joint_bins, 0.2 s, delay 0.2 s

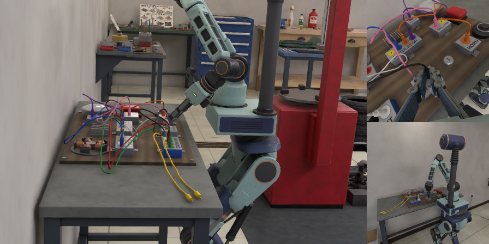R joints -10 35 74 144 110 -83 -13, 266 175 75, 59 -35 -72, -51 -86 1, 11. Torso joints 306. Base. Camera 440 2002 548, -12 -96 -25, -99 11 5

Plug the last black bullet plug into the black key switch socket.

126 129 126 128 127 128 129 0 128 128 128 128
